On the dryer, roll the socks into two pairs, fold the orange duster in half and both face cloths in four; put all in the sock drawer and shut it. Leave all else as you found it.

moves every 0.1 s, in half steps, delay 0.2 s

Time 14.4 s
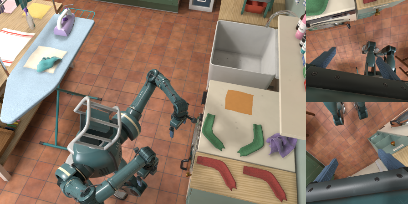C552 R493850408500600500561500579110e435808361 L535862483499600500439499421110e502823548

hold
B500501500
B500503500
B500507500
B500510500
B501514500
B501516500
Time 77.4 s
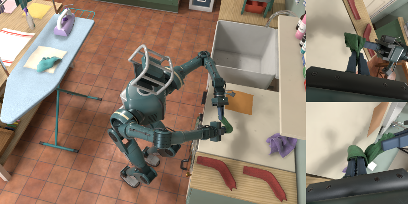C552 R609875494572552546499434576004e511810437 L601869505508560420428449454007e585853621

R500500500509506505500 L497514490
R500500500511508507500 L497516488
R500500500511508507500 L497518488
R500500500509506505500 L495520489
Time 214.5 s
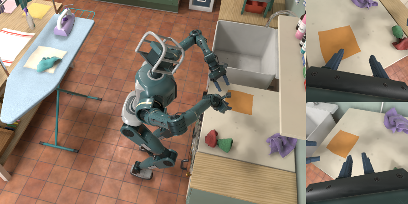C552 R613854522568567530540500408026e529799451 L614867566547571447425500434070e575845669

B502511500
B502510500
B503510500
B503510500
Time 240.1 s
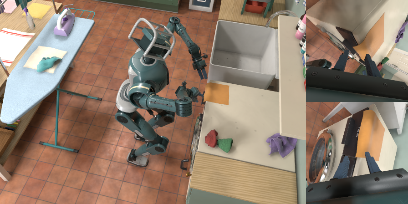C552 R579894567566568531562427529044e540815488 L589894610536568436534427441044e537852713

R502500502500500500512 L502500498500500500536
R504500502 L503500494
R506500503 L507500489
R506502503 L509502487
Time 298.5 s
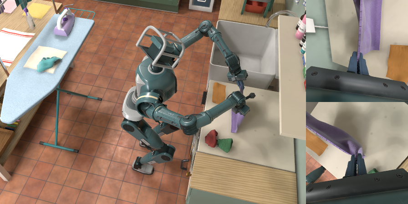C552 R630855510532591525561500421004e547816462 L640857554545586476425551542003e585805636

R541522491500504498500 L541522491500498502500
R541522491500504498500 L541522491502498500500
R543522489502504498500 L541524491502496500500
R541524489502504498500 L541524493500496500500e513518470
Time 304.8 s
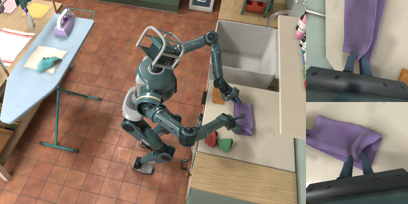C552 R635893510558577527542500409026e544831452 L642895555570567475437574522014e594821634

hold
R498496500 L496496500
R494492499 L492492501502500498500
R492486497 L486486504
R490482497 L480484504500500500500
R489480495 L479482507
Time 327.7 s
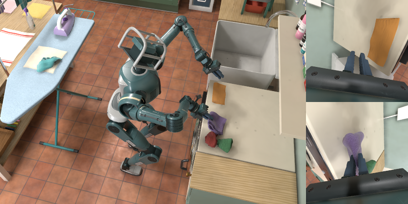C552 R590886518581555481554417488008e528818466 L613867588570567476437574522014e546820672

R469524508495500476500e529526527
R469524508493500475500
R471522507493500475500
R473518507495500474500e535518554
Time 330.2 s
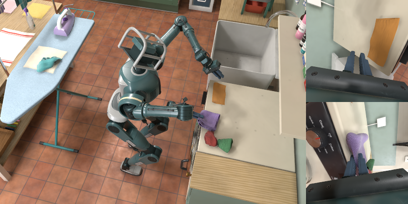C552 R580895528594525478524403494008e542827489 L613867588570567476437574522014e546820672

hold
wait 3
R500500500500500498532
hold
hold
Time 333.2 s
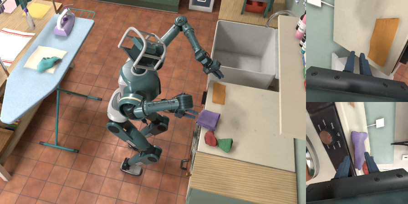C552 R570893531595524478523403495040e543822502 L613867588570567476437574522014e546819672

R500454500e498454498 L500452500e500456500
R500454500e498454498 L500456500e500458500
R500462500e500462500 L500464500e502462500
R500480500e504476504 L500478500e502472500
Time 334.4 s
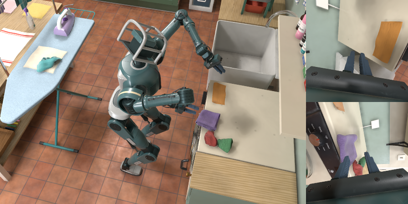C552 R570881531595524478523403495040e543810502 L613854588570567476437574522014e547807671

B500500453
B500500441
B500500433
B500500430
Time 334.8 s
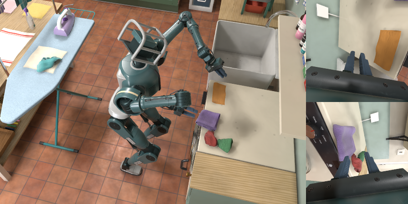C552 R565881521592524468522403492040e534810493 L614854573567567468440574529014e560807661

B500500430
B500500434
B500500444
B500500457
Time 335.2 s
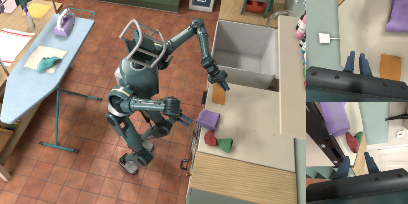C552 R554881502583524450520403488040e517810482 L612854543559567455447574541014e577807640

B500500471
B500500487
hold
hold
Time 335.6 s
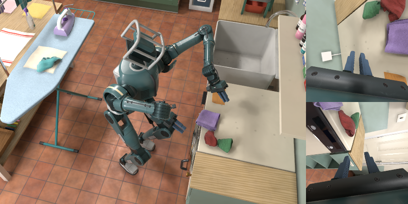C552 R546881493577524441519403485040e509810478 L609854527554567449452574547014e584807630

hold
hold
R500500496506502499510e496494498
R499502492512506501500e492486497
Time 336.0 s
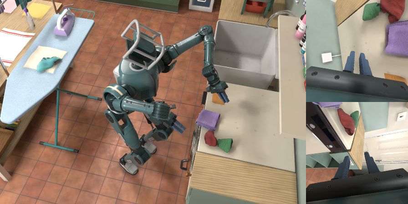C552 R546881493577524441519403485040e510810478 L609854527554567449452574547014e583807630

R500504486518510502500e485478490
R500504482524512501500e477480477
R499506478529514503500
R497508474530514502500
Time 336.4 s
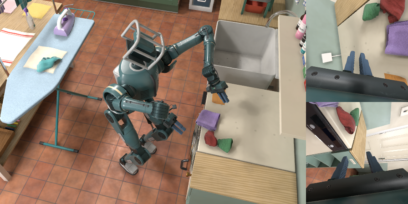C552 R546881491574530440518405475050e506806475 L609854527554567449452574547014e583807630

R499508472532514500500e450504435
R498508470532516502500e446508434
R498510468532516502500e445504442
R498510468532514502500
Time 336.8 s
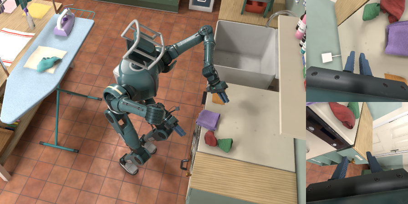C552 R546883485567545441515414451050e497806463 L609854527554567449452574547014e583807630

R498510466532514500500
R498510464532516500500
R498512464532516502500
R498512464530514502500
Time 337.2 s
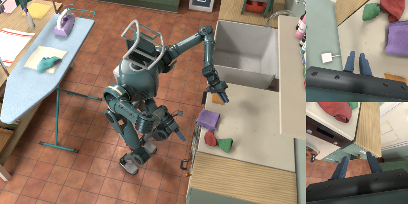C552 R545885478560560447510428431050e484807452 L609854527554567449452574547014e583807630

R498512462530514502500
R496514462532516502500
R497516460532516502500
R497522458532516502500
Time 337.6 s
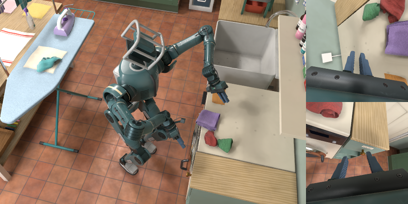C552 R545888470553572456502447415050e472809445 L609854527554567449452574547014e583807630

R497530456532516502500
R497538454530514502500e449546474
R496546450530514500500e451558476
R494552448532516500500e460552483
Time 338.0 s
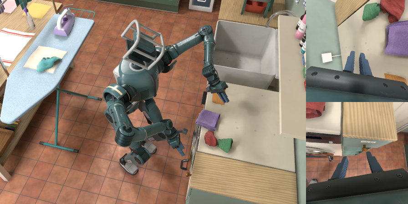C552 R544893461547583469492469405050e461816440 L609854527554567449452574547014e583807630

R494552450530514502500e475534491
R497548454527512503500
R498538462520510502500
R497526474514508500500
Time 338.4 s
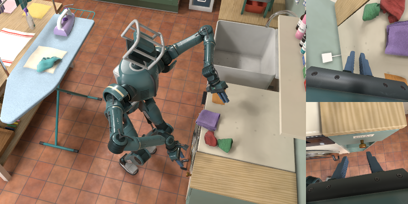C552 R544904450544589484482491402050e454824437 L609854527554567449452574547014e583807630

R498514486
R500504496502502500500
hold
hold
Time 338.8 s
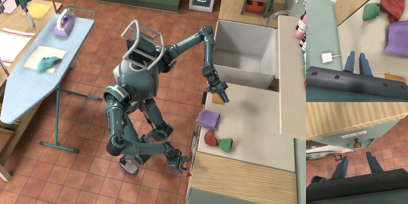C552 R543909445543590490477500403050e453827437 L609854527554567449452574547014e583807630

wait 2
R504506500
R510510497
R513518494
R517522494500498500500
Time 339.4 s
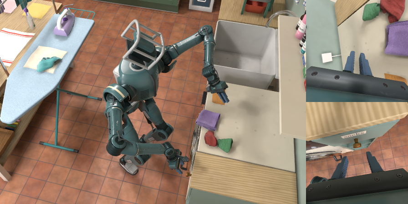C552 R544910445543590490477500403050e454827437 L609854527554567449452574547014e583807630

R519526492
R521528493
R521530493
R520530496
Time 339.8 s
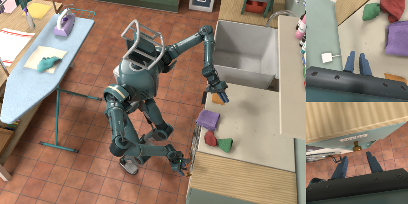C552 R548914444543590491478500402050e459830437 L609854527554567449452574547014e583807630

R518528496
R516526496
R512522497
R508516497
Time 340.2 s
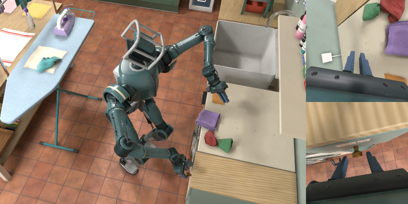C552 R552921443543590491478500402050e464834438 L609854527554567449452574547014e583807630

hold
hold
R500500500
hold
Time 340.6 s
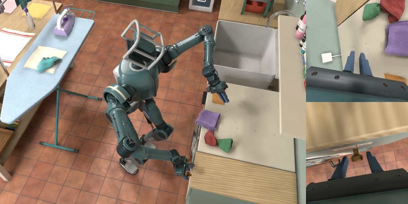C552 R553923442543590490478500402050e466836439 L609854527554567449452574547014e583807630

R500500500500500500460
R500500500500500500460
R500500500500500500460
R500500500500500500462
hold
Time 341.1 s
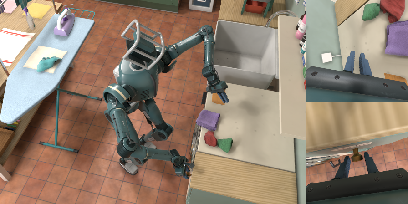C552 R553923442543590490478500402030e466836439 L609854527554567449452574547014e583807630

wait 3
R498500500
R494500503
R488500503
R481500506
R471500507
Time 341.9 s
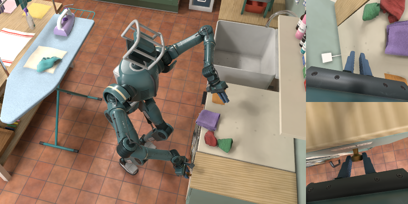C552 R553923442543590490478500402029e465836438 L609854527554567449452574547014e583807630

R465500510
R457500511
R451500514
R447498514
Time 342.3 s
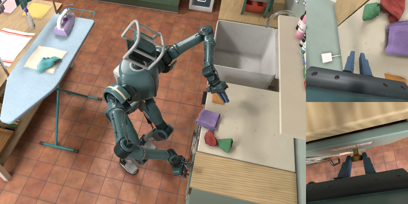C552 R548923443544589490478500403029e460835437 L609854527554567449452574547014e583807630

R445498515
R443498515
R444498517
R444498517
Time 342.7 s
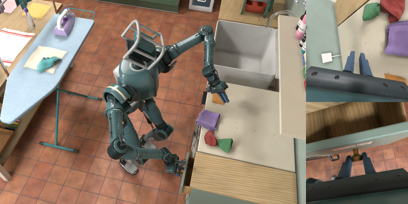C552 R538924446544589490478500403029e450836436 L609854527554567449452574547014e583807630

R444498517
R444498517
R444496517
R444496517
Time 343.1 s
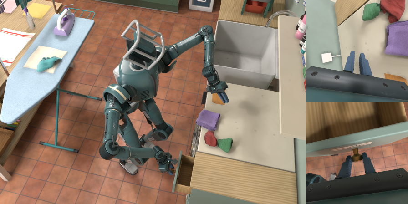C552 R527924448543589489478499403029e440836436 L609854527554567449452574547014e583807630

R444496517
R444496517
R444496517
R446496516
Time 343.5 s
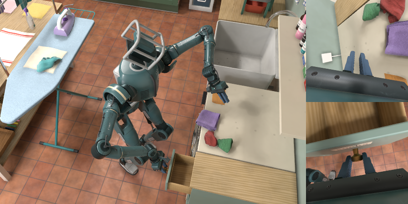C552 R517924451543590489478499403029e429837438 L609854527554567449452574547014e583807630

R446496516
R448494516
R450494516
R457494513
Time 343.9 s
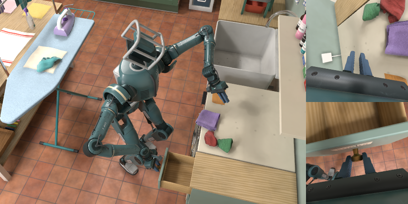C552 R506924453543590489478499403029e418838441 L609854527554567449452574547014e583807630

R463494512
R471494509
R475494509
R483494508
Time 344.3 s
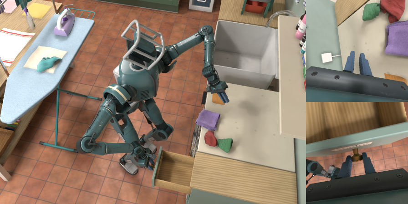C552 R498924455543590489478499403029e410838444 L609854527554567449452574547014e583807630

R489494505
R493494505
hold
hold
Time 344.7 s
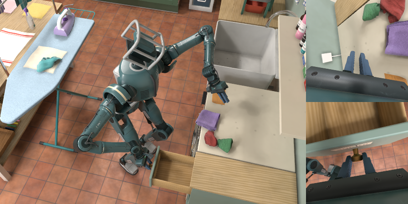C552 R496924455543590490478499402029e408838445 L609854527554567449452574547014e583807630

hold
R495494505
R491494505
R487494506
R485494506
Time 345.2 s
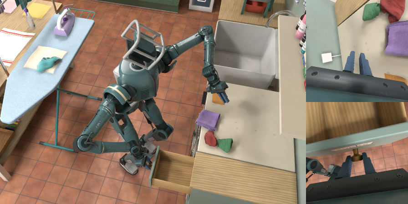C552 R495924456543590490478499402029e407838446 L609854527554567449452574547014e583807630

R485494506
R485494506
R485494506
R485492506
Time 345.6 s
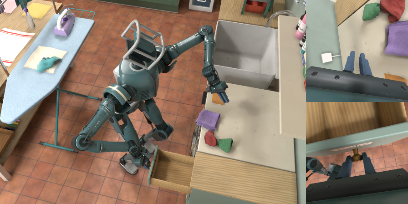C552 R493924456543590490478499402029e405838447 L609854527554567449452574547014e583807630

R485492506
R485492506
R485492506
R485492506
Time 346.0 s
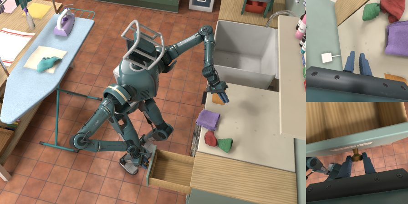C552 R490924457542590490478499402029e402838449 L609854527554567449452574547014e583807630

R485492506
R485492506
R485492506
R485492506
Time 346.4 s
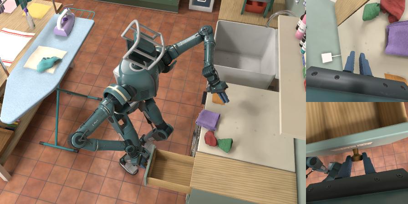C552 R488924457542590490478500402029e399838451 L609854527554567449452574547014e583807630

R485492506
R487492506
R487492506
R485492506
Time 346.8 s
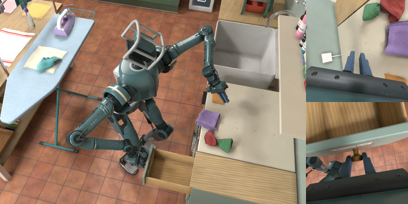C552 R485924458542590490478500402029e397838453 L609854527554567449452574547014e583807630

R485492506
R485492506
R485492506
R485492506
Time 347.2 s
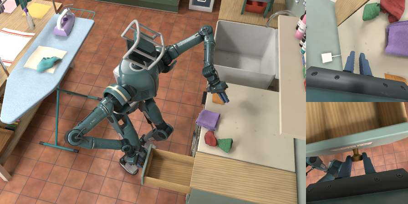C552 R483924459542590490478500402029e394837455 L609854527554567449452574547014e583807630

R485490506
R485490506
R487490506
R487490506
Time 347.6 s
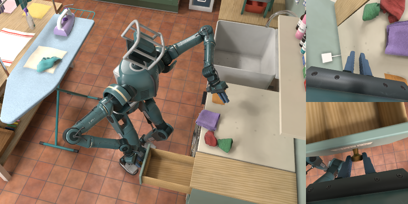C552 R480924459542590490478500402029e392837457 L609854527554567449452574547014e583807630

R487490506
R487490506
R485490506
R485490506
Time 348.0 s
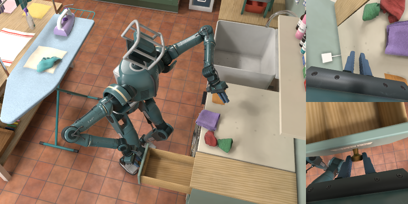C552 R478924460542590490478500402029e390837459 L609854527554567449452574547014e583807630

R487490506
R487490506
R485490506500500498500
R485490506
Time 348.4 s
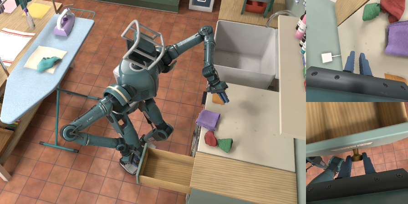C552 R475924460542590490478500402029e387836461 L609854527554567449452574547014e583807630

R489490505
R492490503
hold
hold
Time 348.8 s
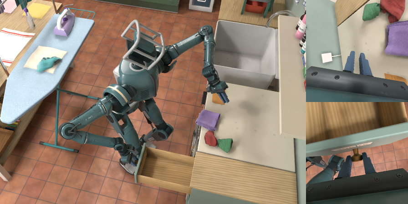C552 R473924461542590491478500402029e386835464 L609854527554567449452574547014e583807630

hold
R500500500500500500500
hold
hold
hold
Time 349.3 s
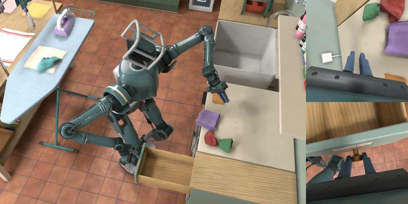C552 R473924461543590491478500402029e386835463 L609854527554567449452574547014e583807630

R498500500500500500517
hold
hold
hold
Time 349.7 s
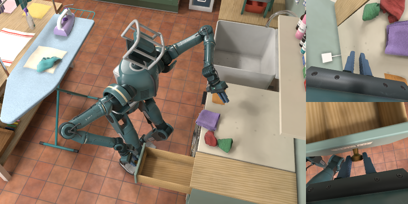C552 R473924461542590491478500402040e385835464 L609854527554567449452574547014e583807630

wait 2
R500496500500498500500
R496484502500494500500
R492470501498488502500
R490460499499480506500
